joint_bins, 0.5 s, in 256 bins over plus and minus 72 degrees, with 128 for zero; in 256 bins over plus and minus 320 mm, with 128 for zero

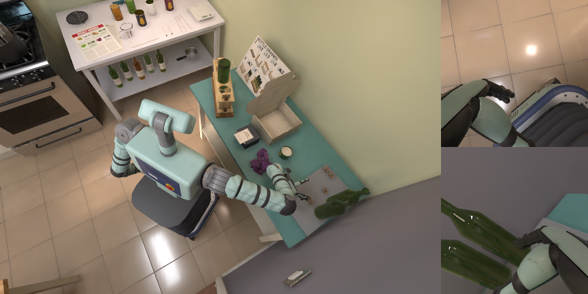R joints 25 83 -59 102 71 -146 -61, 331 -642 921, 50 -87 2, -83 -49 -27, 81, tips 13 -11 103, 18 86 105, 4 90 105. L joints -29 13 -4 63 64 -35 59, 32 268 468, 15 -77 -62, -1 -63 78, 81, tips 13 10 103, 18 -89 104, 3 -90 105. Torso joints 253. Base. Camera -186 -341 2036, 39 19 -90, 51 -86 4

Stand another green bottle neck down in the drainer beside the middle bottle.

128 116 120 85 124 142 102 255 128 128 128 128 128 128 128 128 128 128 128 128 128 128 128 128 255 128 128 128 128 128 128 128 128 128 128 128 128 128
